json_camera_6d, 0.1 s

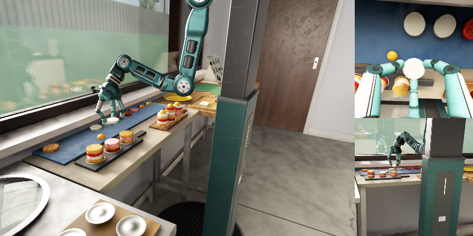R -286 2 958, -4 94 35, 78 -19 59, 48, tips 0 -32 152, 28 16 152, -28 16 152. Base. Camera 426, 4 -94 -35
{"arm": {"position": [-0.286, 0.002, 0.958], "rotation": [-0.621, -0.296, 0.726, 0.783, -0.187, 0.593], "gripper": 0.048, "thumb": [0.000, -0.032, 0.152], "index": [0.028, 0.016, 0.152], "middle": [-0.028, 0.016, 0.152]}, "base": [0.000, 0.000, 0.000]}

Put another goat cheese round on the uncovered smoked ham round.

{"arm": {"position": [-0.292, 0.018, 0.903], "rotation": [-0.652, -0.290, 0.701, 0.757, -0.195, 0.623], "gripper": 0.033, "thumb": [0.000, -0.027, 0.151], "index": [0.021, 0.012, 0.150], "middle": [-0.022, 0.013, 0.150]}, "base": [0.000, 0.000, 0.000]}
